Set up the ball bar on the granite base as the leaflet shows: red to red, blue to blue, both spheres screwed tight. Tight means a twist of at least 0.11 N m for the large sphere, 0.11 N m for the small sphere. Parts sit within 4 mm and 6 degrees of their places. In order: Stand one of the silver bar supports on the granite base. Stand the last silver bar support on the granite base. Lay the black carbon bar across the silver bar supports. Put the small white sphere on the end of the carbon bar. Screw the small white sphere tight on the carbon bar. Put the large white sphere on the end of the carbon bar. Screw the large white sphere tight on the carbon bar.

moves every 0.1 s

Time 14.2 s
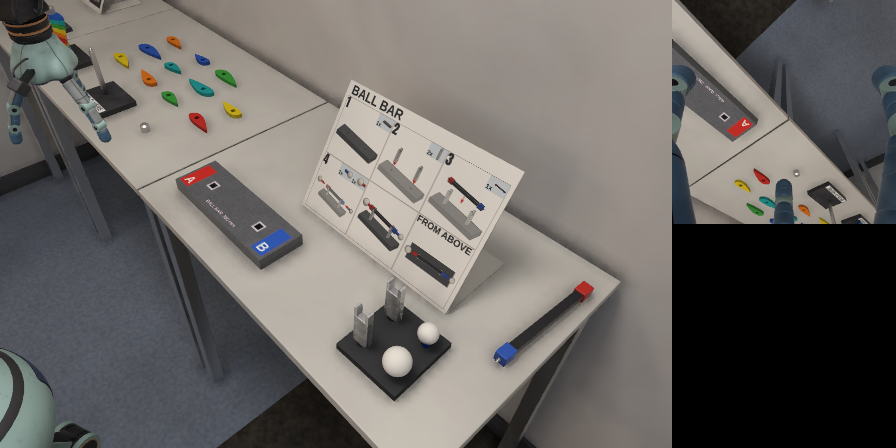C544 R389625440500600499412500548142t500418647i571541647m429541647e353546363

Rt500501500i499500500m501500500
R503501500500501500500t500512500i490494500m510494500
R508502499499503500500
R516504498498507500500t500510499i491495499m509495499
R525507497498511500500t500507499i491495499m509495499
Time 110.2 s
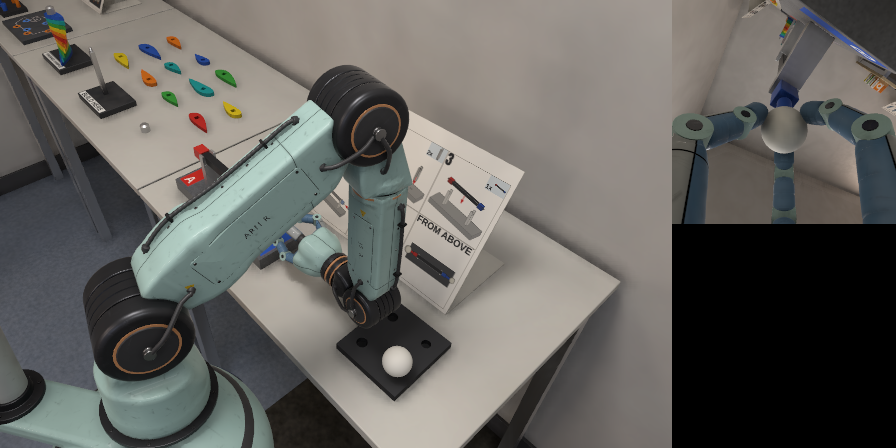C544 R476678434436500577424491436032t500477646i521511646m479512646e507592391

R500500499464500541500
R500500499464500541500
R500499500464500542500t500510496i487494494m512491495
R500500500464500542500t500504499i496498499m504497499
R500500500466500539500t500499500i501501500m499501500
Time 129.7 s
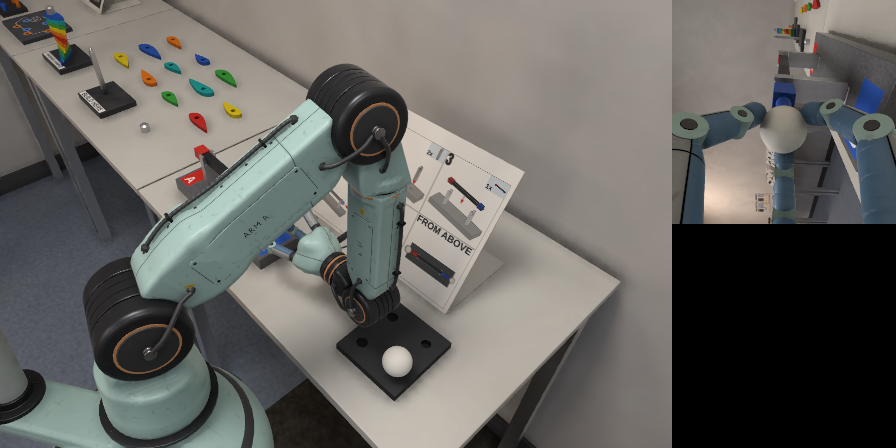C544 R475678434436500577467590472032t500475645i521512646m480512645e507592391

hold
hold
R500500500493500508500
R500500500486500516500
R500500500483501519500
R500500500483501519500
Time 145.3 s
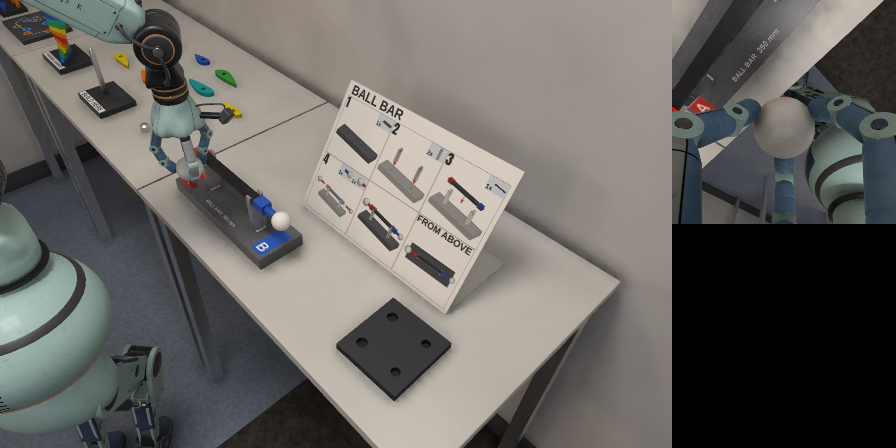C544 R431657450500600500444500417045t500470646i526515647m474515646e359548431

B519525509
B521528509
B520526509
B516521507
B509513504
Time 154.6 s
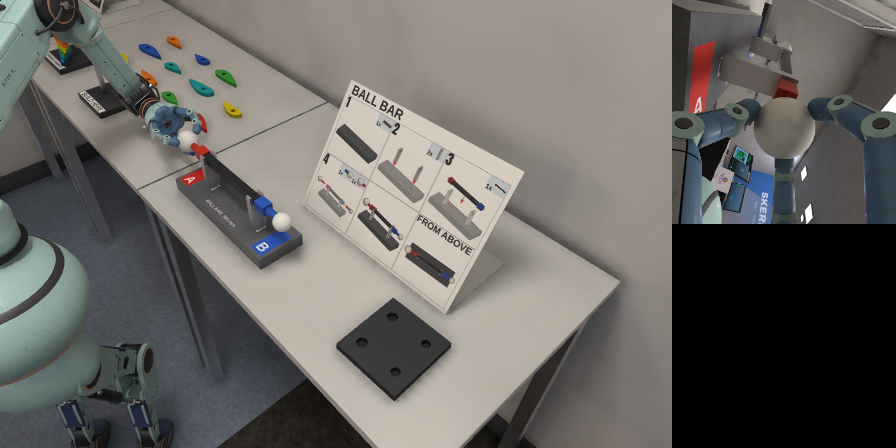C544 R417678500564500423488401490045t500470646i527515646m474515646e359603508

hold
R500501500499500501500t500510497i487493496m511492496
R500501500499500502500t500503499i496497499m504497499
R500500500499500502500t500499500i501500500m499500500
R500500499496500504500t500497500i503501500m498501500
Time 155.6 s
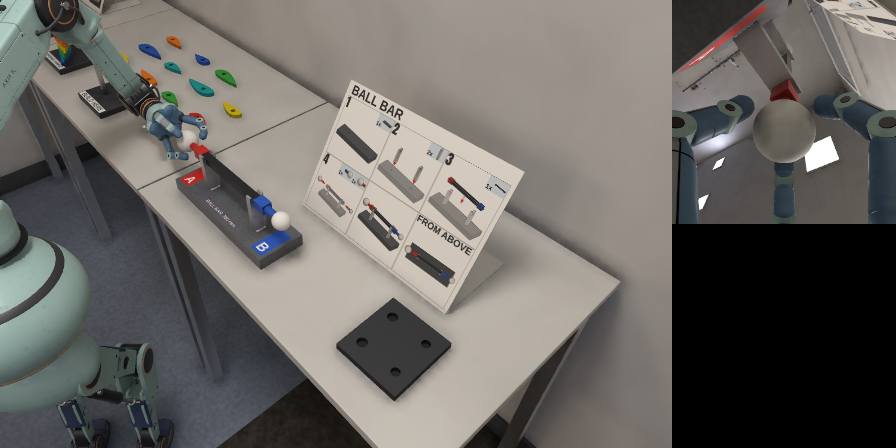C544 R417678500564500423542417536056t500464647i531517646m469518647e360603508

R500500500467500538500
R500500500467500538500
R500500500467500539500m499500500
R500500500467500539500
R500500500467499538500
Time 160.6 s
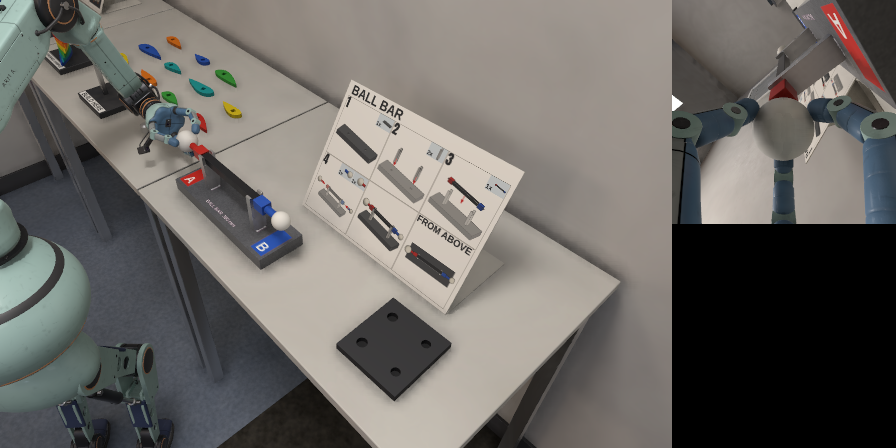C544 R417678501564500424574523563044t500469646i526515646m474514646e359603508

R499500500536501458500
R500500500536501458500
R500500500536500460500
R500501500536500459500
R499501500536501459500
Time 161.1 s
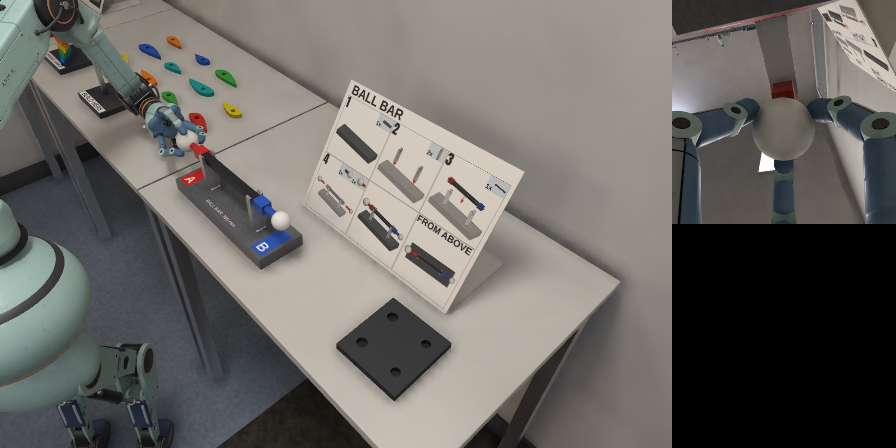C544 R417678501564500423553427544044t500469646i526515646m474515646e359603509

R500501500536500459500t500509498i488493496m512494496
R500500500536500458500t500503499i496498499m504498499
R499500500533500462500t500499500i501500500m499500500
R500500500521500476500t500496500i502501500m497501500
Rt500496500i503502500m496501500
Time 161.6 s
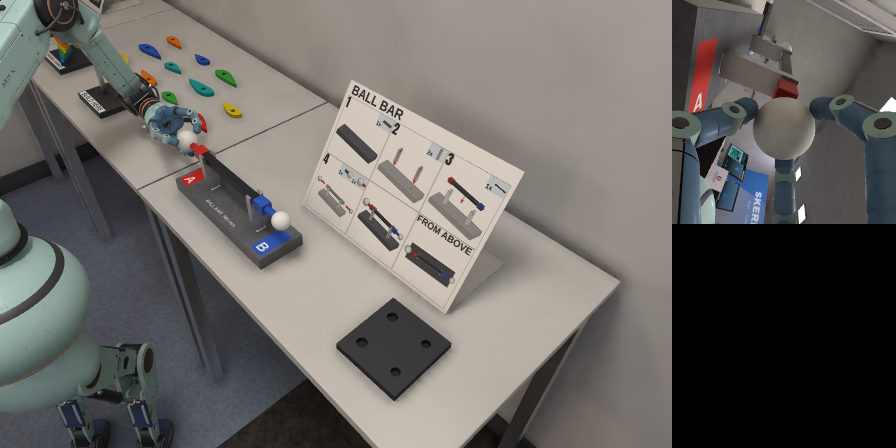C544 R417678501564500424489401491049t500467646i528516646m473516646e359603508

hold
R500500500500500500500m497501500
Ri501501500m498501500
R500500500497500503500t500499500i501501500m499501500
R500500500485500518500m499501500
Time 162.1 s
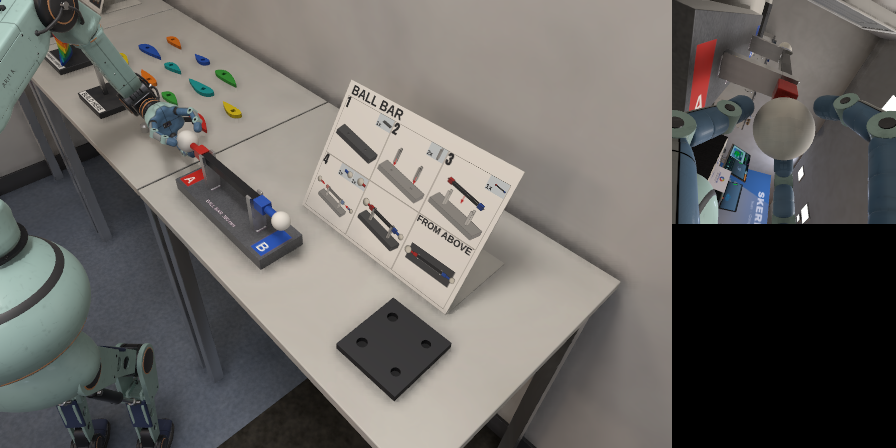C544 R417678501564500423493400495056t500464646i531518646m469517646e359603509

R500500500472500533500
R500500500465500540500i501500500
R500500500464500541500
R500500501465500541500
R500500500465500542500
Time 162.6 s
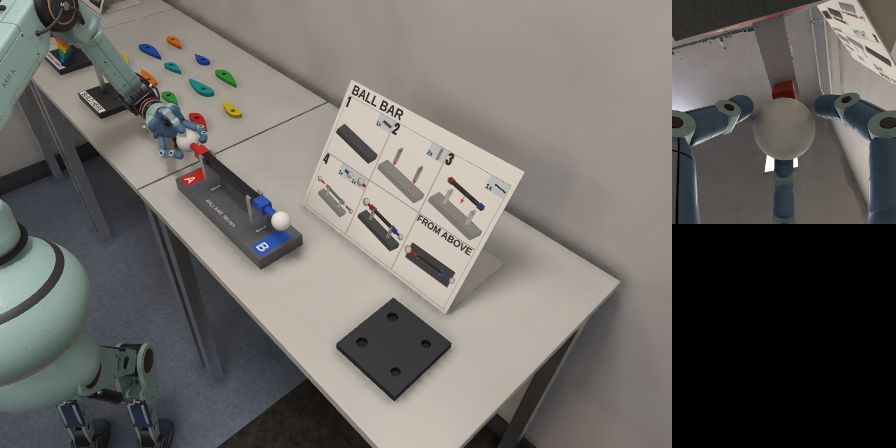C544 R417678501564500423561439551057t500464646i532518647m469518646e359603509

R500500500465500541500
R500500500464499541500
R500500500464499541500
R500500500464500542500
R500500500465500541500
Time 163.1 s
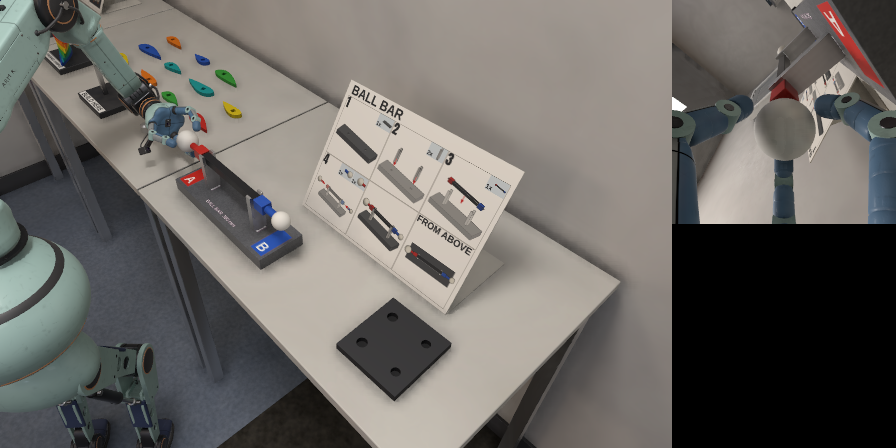C544 R417678501564500423571539559057t500464646i532518647m468518646e359603509

R500500500465500541500
R500500500465500541500
R500500500465500540500
R500500500464499541500
R500501500464499541500
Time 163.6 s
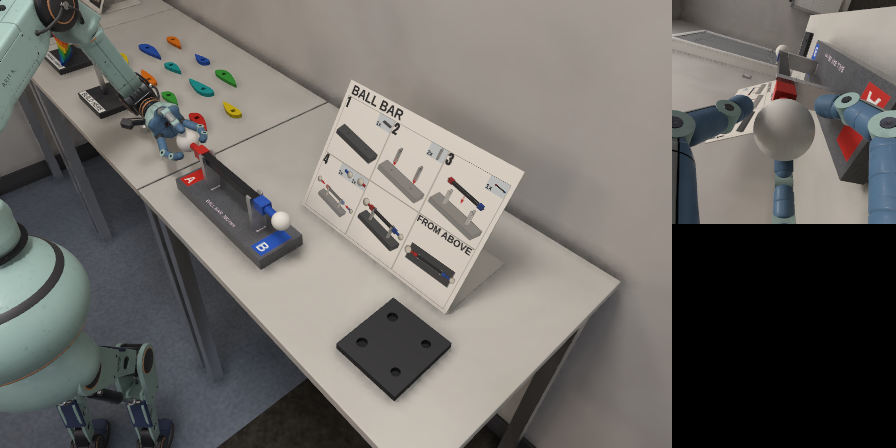C544 R417678501564500423519597516057t500464646i532518647m468518646e359603508

R500500500464500541500
R500500500465500541500
R500500500464500542500
R500500500464499541500
R500500500465499541500
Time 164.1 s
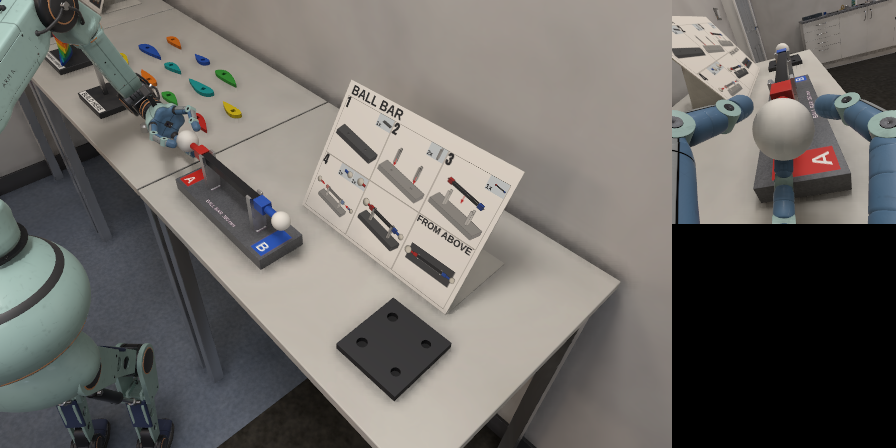C544 R417678501564500423440562450057t500464646i532518647m468518646e359603509

R500500500465500541500
R500500500464500542500
R500500500465499541500
R500500500465499540500
R500500500465500540500t500505500i495497500m505497500
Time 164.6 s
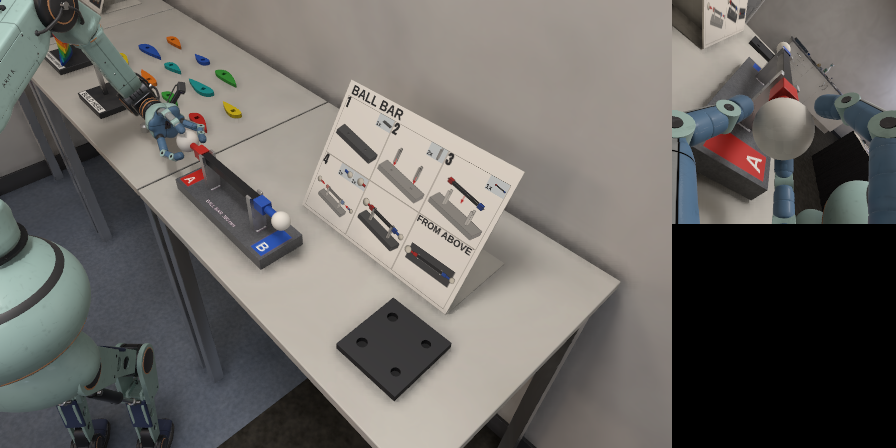C544 R417678501564500423426473438057t500464646i532518647m468518646e359603509

R500500500465500541500t500501500i498499500m502499500
R500500500467500539500t500506499i492496498m508496498
R500500500480500524500t500504500i496498500m504498500
Ri499500500
R500500500499499501500i497497499m503499499
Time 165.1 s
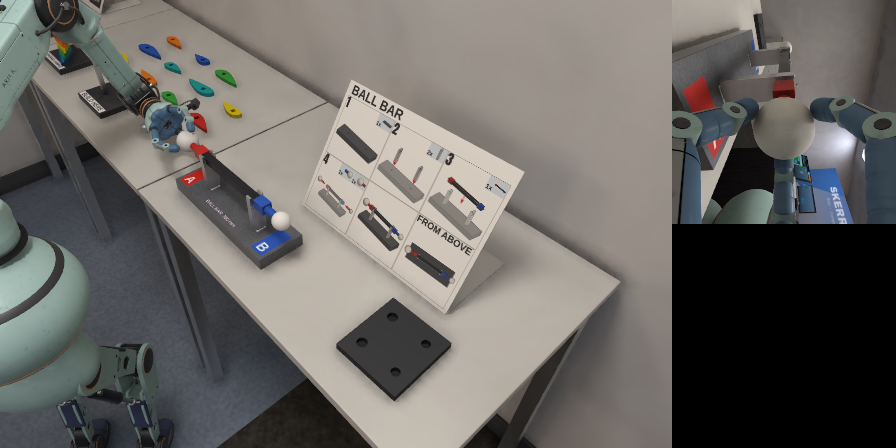C544 R417678501564500423456418464048t500468647i528517647m473515647e359603509

Rt500507497i490493496m510495496
Rt500511496i484490494m516491494
R500500500503500497500t500512496i484490494m515491494
R500500500515501482500m515492494
R500500500528501467500
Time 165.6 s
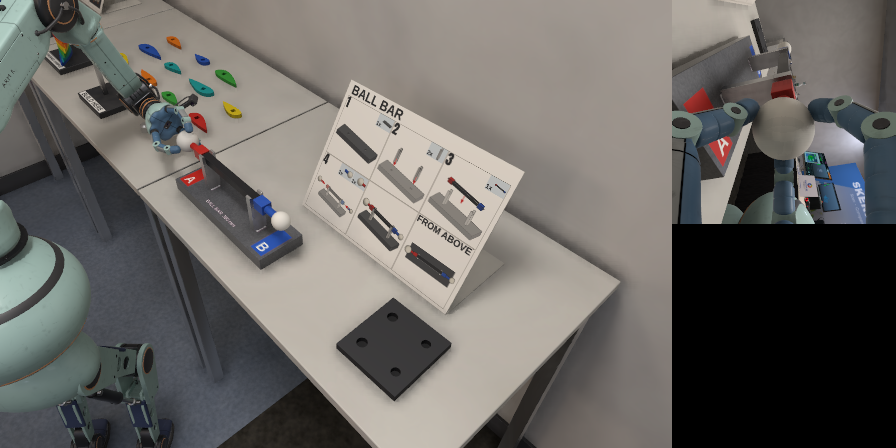C544 R417678501564500423443433452045t500469646i526515646m475515646e359603509

R500500501535500460500
R500500500536500458500
R500500500536501458500
R500500500535501459500
R500500500536500458500
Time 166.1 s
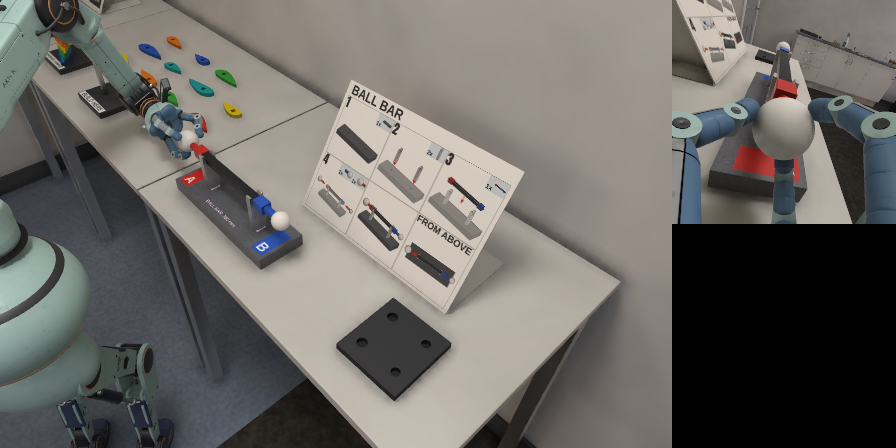C544 R417678501564500423427531439045t500469646i526515646m475515646e359603509

R499500500536500458500
R499499500536501459500
R500500500535501459500
R500500500535501459500
R500500500536500459500
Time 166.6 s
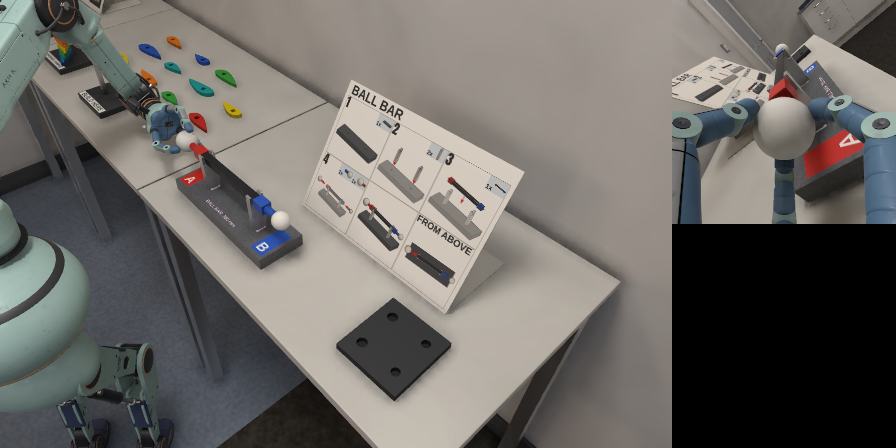C544 R417678501564500423484598487045t500470646i527515646m475515646e359603509

R500500500536500458500
R500500500535501459500
R500500500536501459500
R500500500536501459500
R500500500536500459500i484492494m514492495
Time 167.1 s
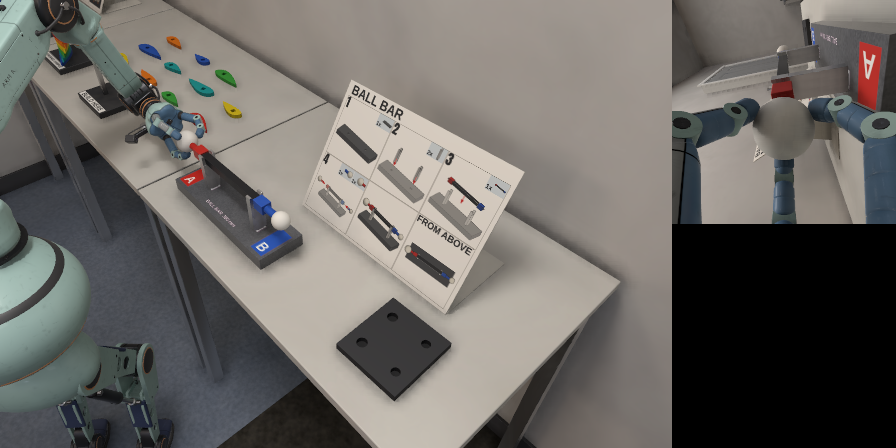C544 R417678501564500423556568547044t500469646i526515646m475515645e359603509

R500500500536500459500
R499500500536501459500
R500500500536501459500
R500501500536500458500
R500501500535500459500
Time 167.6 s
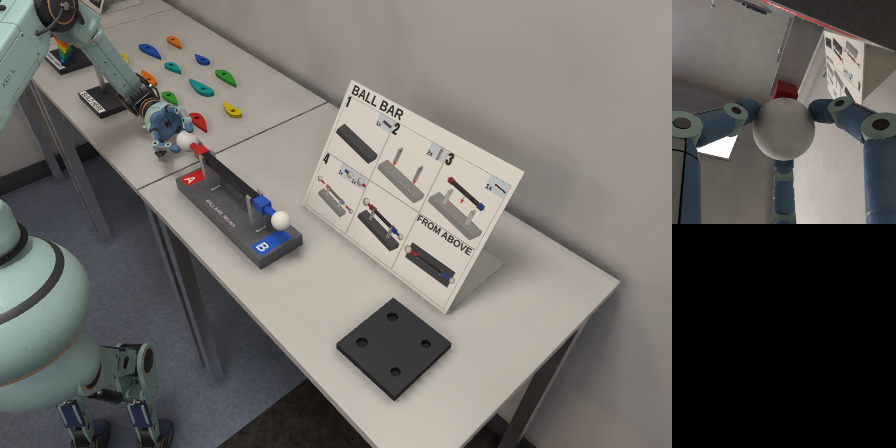C544 R417678501564500424573471562045t500470646i526516646m474515646e359603509

R500500500536500459500
R500500500536501459500
R500500500536501459500
R500500500536500459500t500508497i488493495m511494496
R499500500536500458500t500503499i496497499m504498499
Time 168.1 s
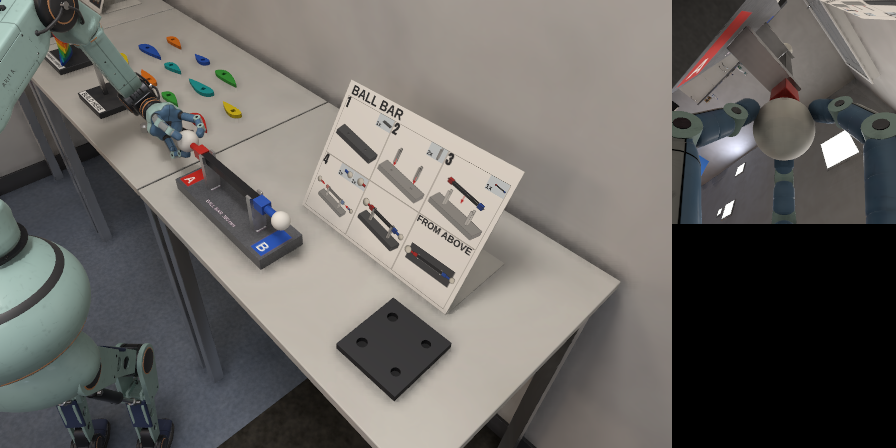C544 R417678501564500423518403515045t500469646i526516646m474515646e359603508

R500500500533500462500t500499500i501501500m499500500
R500500500521500476500t500497500i502502500m497502500
Rt500496500i503502500m496502500
hold
Ri502501500
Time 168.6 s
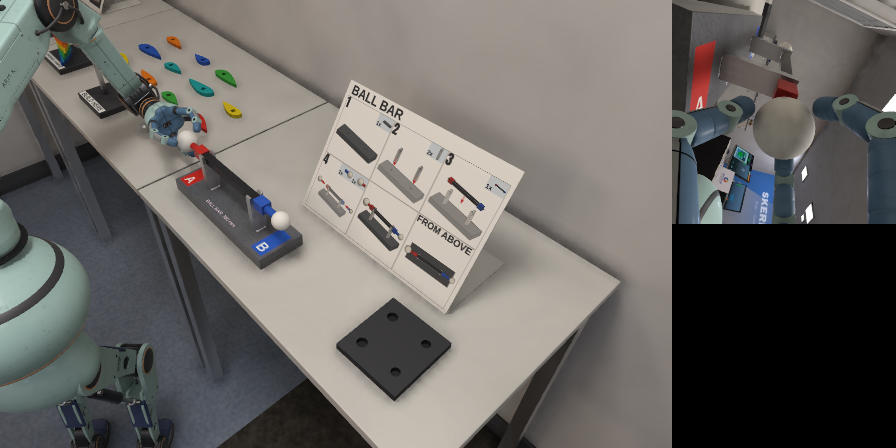C544 R417678501564500423488401490054t500465646i530518646m470517646e359603508

R500500500497500503500t500499500
R500500500485500517500i501500500m499501500
R500500500472500533500i501500500
R500500500466500540500
R500500500464500541500i501500500
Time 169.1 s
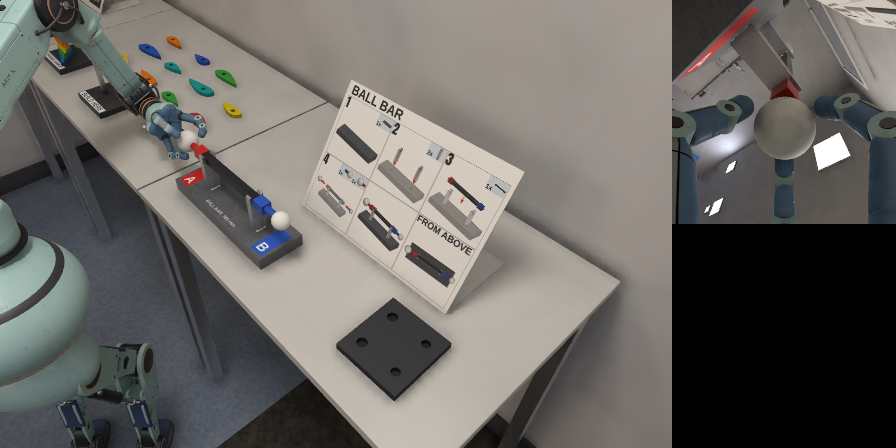C544 R417678501564500423537412531056t500464646i531518646m469518646e359603508

R500500500464500541500
R500500501465500542500
R500500500465500542500m499500500
R500500500465499541500
R500500500464499541500
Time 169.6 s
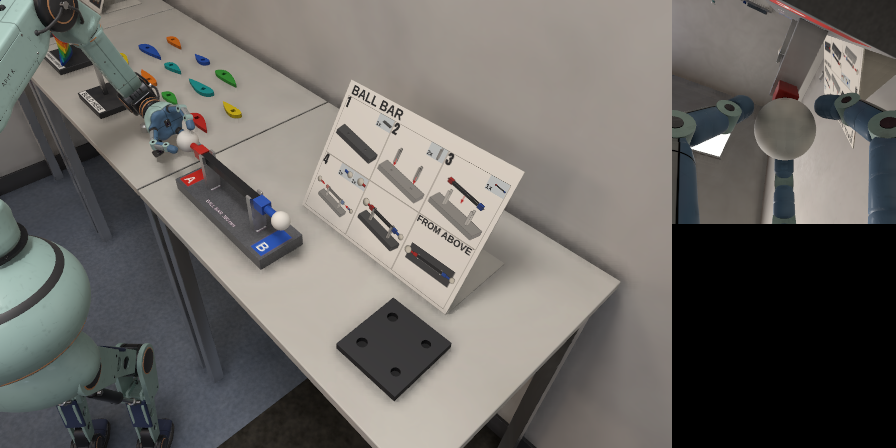C544 R417678501564500423577498564057t500464646i531518646m469518646e359603508

R500500500464500541500
R500501500465500541500
R500500500465500541500
R500500500464500541500
R500500500464499542500
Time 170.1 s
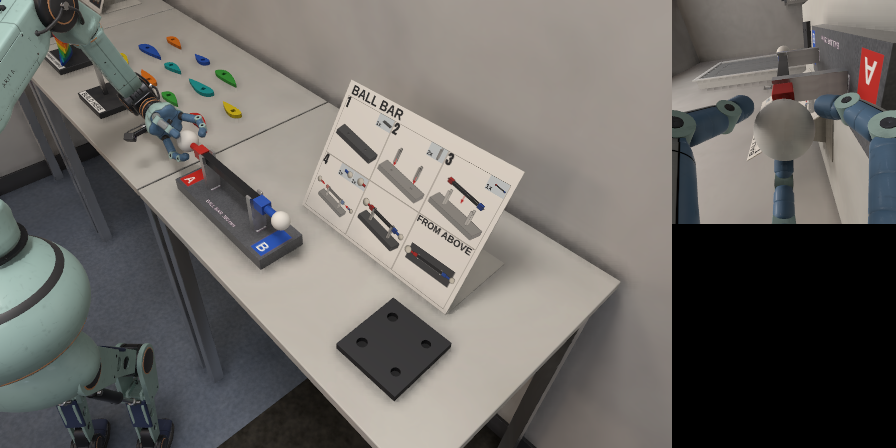C544 R417678501564500423541585534057t500464646i531518646m468518646e359603509

R500500500465499541500
R500500500464500542500
R500500500464500541500
R500500500464499541500
R500500500464499541500
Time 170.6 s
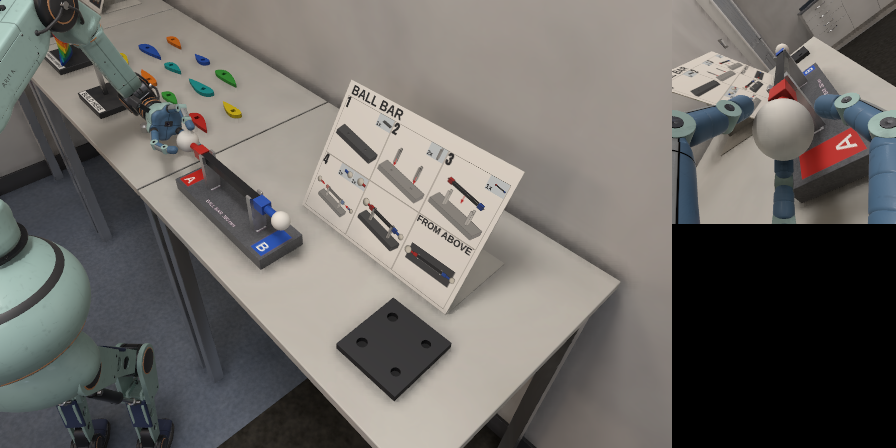C544 R417678501564500423464588470057t500464646i531518646m468518646e359603509

R500500500465500540500
R500500500465500541500
R500500500464500542500
R500500500464499541500
R500500500464499542500
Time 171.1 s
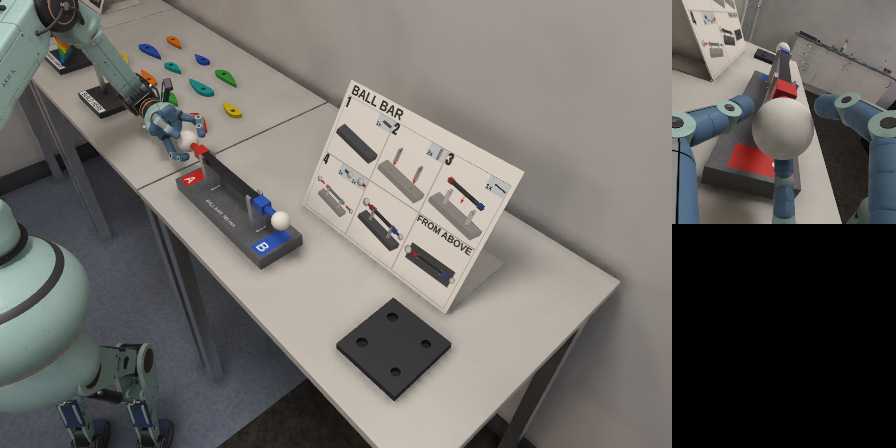C544 R417678501564500423424504436057t500464646i531518646m468518646e359603509

R500500500465500541500
R500500500464500541500t500505500i495497500m504498500
R500500500465500541500t500501500i498499500m501499500
R500500500467500539500t500505499i493496498m507496499
R500500500479500524500t500504500i496498500m503498500
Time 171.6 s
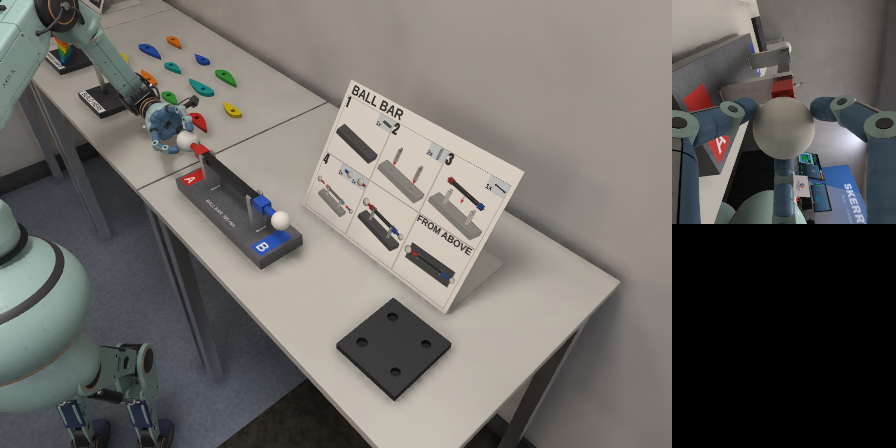C544 R417678501564500423454420462048t500468646i527516646m472516646e359603509

Ri500500501m503498501
R500500500499500502500t500500501i500499500m500500501
Rt500505498i493495497m507496497
Rt500510496i486491494m514492494
Rt500513495i484490493m516491493
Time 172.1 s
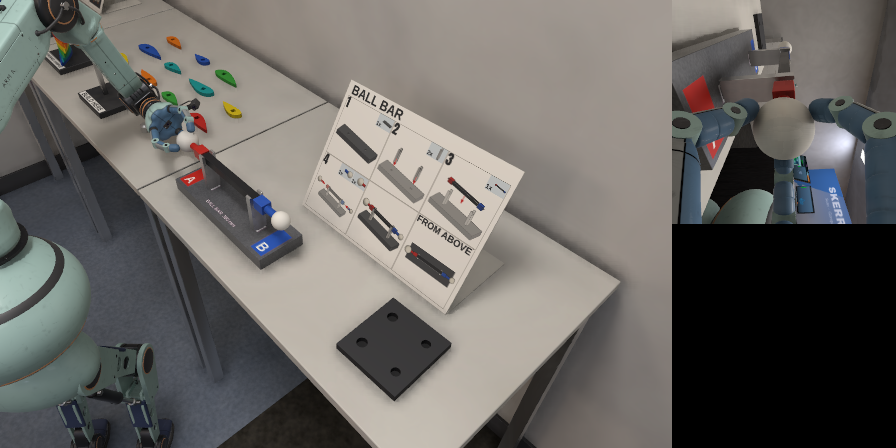C544 R417678501564500423457417464045t500469646i526516646m474515646e359603509

Rt500512496m515492494
R500500500508500491500i485491494
R500500500521500475500
R500500501530500464500
R500500501533500462500
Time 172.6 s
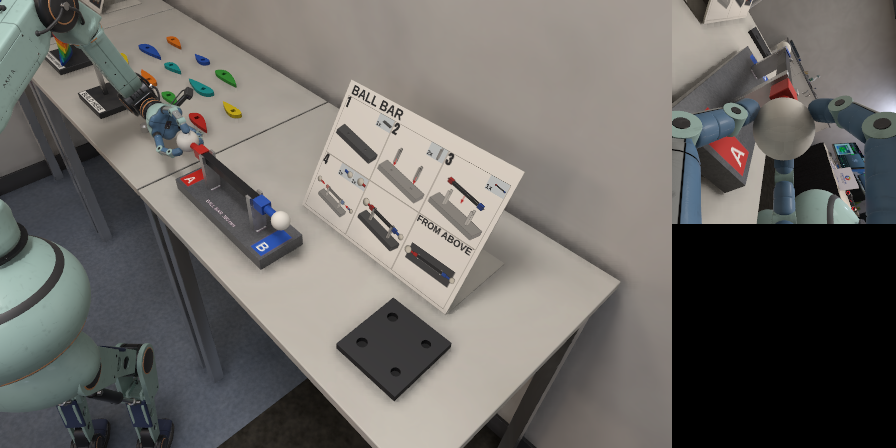C544 R417678501564500423431456442045t500470646i526515646m474515646e359603509

R499500500533500461500
R499500500533500461500
R500500500534500461500
R500500500534501461500
R500500500534501461500
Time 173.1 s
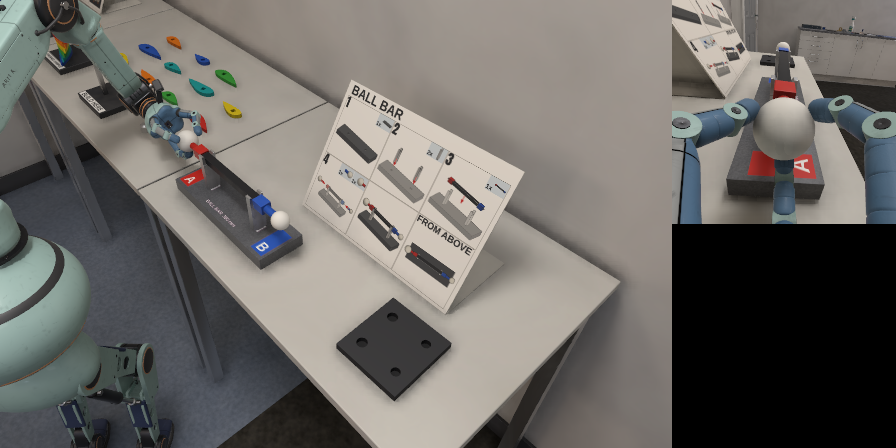C544 R417678501564500423433550444045t500470646i526515646m475515645e359603509

R500500500533501462500
R500500500533501461500
R500500500533501461500
R500500500533500462500
R499500500534500461500
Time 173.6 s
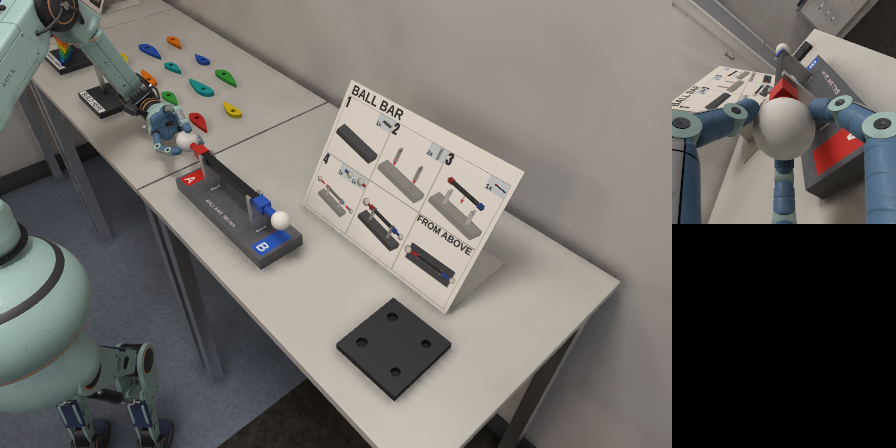C544 R417678501565500424494600495045t500470646i526515646m475515645e359603508

R499500500534501461500
R500500500533501461500
R500500500533501461500
R500500500534501462500
R500500500534500462500
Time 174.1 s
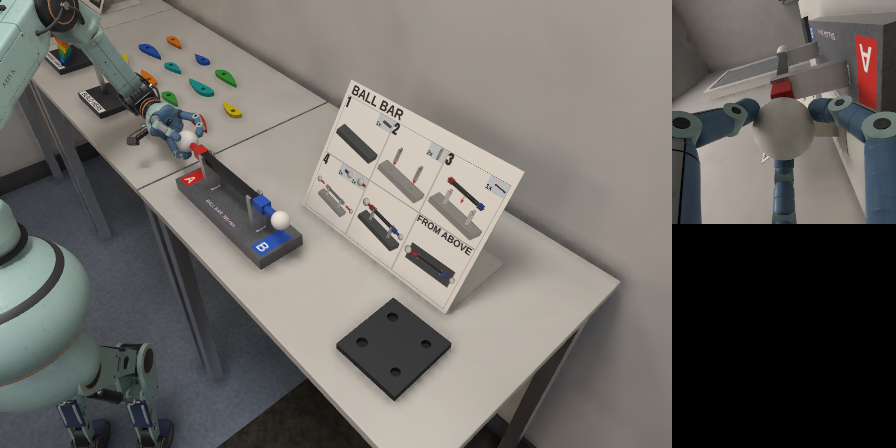C544 R417678501564500423560563550045t500469646i526515646m475515645e359603509

R500500500533500462500
R500500500534501461500
R500500500533501462500
R500501500534500461500
R500501500534500461500
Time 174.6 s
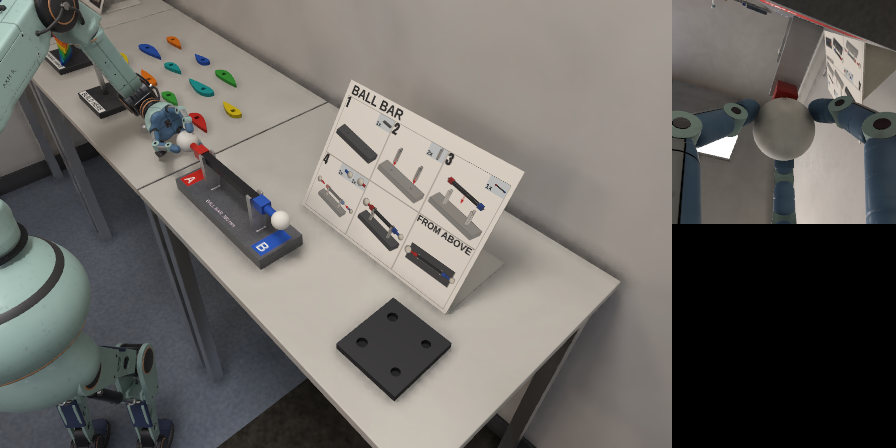C544 R417678501564500423575480563045t500470646i526515646m474515645e359603509

R500500500534500462500
R500500500534500461500
R500500500533501462500i484492494m513491495
R500501500533501462500
R500500500533500462500t500506498i492496498m507495498
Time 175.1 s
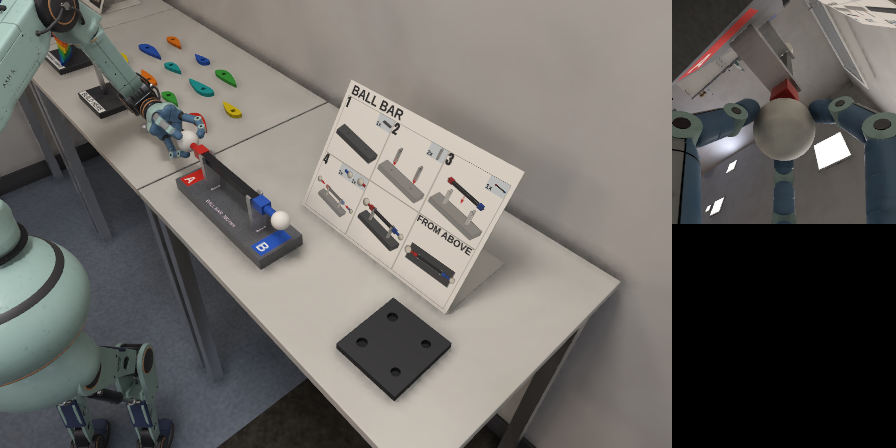C544 R417678501564500423523405519045t500470646i526516646m474515646e360603509

R500500500533500461500t500499500i500499500m501500500
R500500500526500470500t500498500i502500500m499501500
R500500500513500486500t500497500i503502500m497502500
hold
Rt500498500
Rt500498500i502501500m498501500
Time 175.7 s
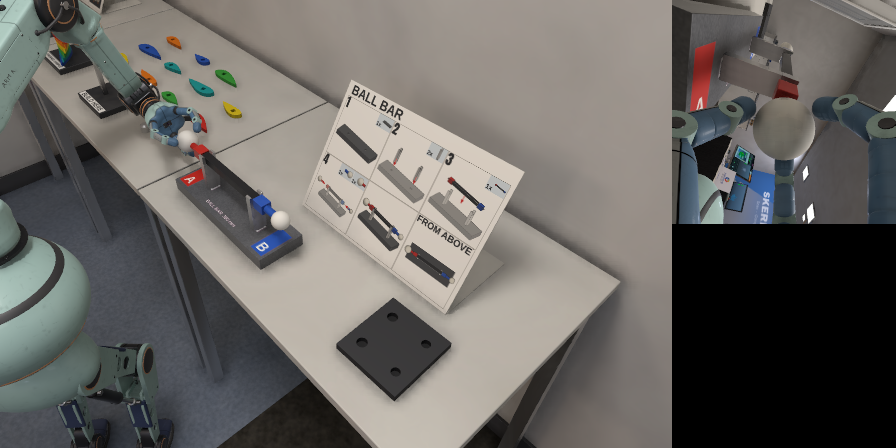C544 R417678501564500423488401490052t500466646i529518646m471517646e359603508

R500500500492500509500
R500500500478500525500m498501500
R500500500468499536500
R500500500466499540500m499500501
R500500500466500540500
